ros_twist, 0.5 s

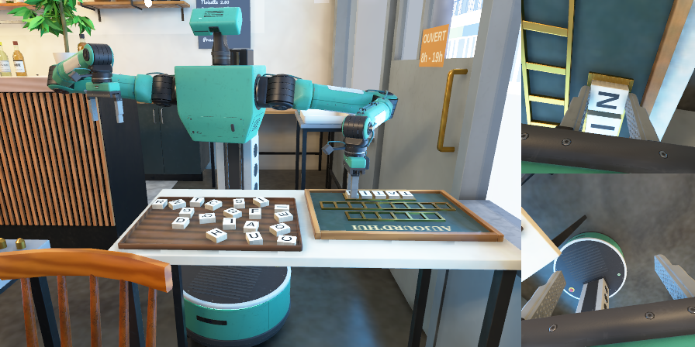R 387 -299 255, 0 0 -100, -18 -98 0, 110. L 316 538 35, 0 0 -100, -98 -22 0, 43. Base. Camera 1423 530 429, -92 -25 -30, -26 97 -1

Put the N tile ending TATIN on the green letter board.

right_twist: {linear: {x: 0.000, y: 0.000, z: 0.000}, angular: {x: 0.00, y: 0.00, z: 0.00}}
right_gripper: {position: 0.110}
left_twist: {linear: {x: 0.000, y: 0.000, z: -0.004}, angular: {x: 0.00, y: 0.00, z: 0.02}}
left_gripper: {position: 0.058}
cmd_vel: {linear: {x: 0.000, y: 0.000}, angular: {z: 0.000}}
